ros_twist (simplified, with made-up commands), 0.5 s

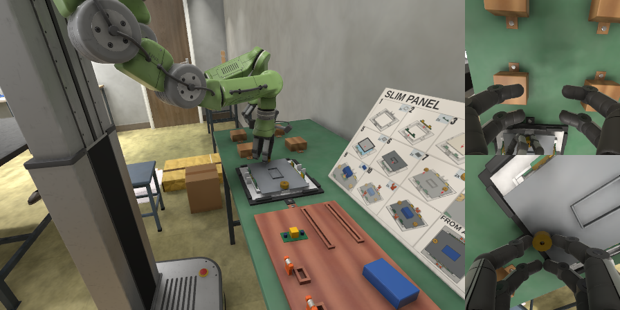R 435 95 35, -9 5 -99, -43 -90 0, 23, tips 18 -19 147, 18 19 147, -18 8 142, -18 -8 142. L 460 267 98, 0 0 -100, 99 13 0, 45, tips 19 30 130, 18 -30 130, -18 -30 130, -18 30 130. Base. Camera 303 -667 411, 3 91 -42, 99 -7 -8

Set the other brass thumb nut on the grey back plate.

right_twist: {linear: {x: 0.030, y: 0.017, z: -0.001}, angular: {x: 0.00, y: -0.02, z: -2.16}}
right_gripper: {position: 0.008}
right_thumb: {thumb_x: 0.001, thumb_y: 0.001, thumb_z: -0.002}
right_index: {index_x: 0.000, index_y: -0.002, index_z: -0.002}
right_middle: {middle_x: 0.000, middle_y: 0.000, middle_z: 0.000}
right_ring: {ring_x: 0.000, ring_y: 0.000, ring_z: 0.000}
left_twist: {linear: {x: 0.000, y: 0.000, z: 0.000}, angular: {x: 0.00, y: 0.00, z: 0.00}}
left_gripper: {position: 0.045}
left_thumb: {thumb_x: 0.000, thumb_y: 0.000, thumb_z: 0.000}
left_index: {index_x: 0.000, index_y: 0.000, index_z: 0.000}
left_middle: {middle_x: 0.000, middle_y: 0.000, middle_z: 0.000}
left_ring: {ring_x: 0.000, ring_y: 0.000, ring_z: 0.000}
cmd_vel: {linear: {x: 0.000, y: 0.000}, angular: {z: 0.000}}
